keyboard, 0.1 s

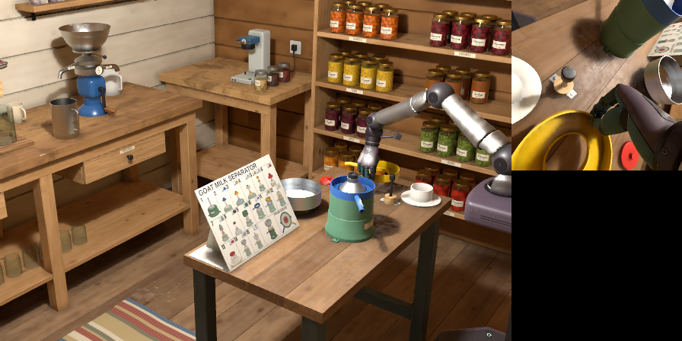R 492 1092 2508, 16 94 30, -44 34 -83, 0, tips 15 38 124, 20 53 126, 4 52 125, -13 47 121, -28 49 109. Base. Camera 1178, 0 39 92, 100 0 0

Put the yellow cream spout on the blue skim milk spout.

> a9 r24 s3 e6
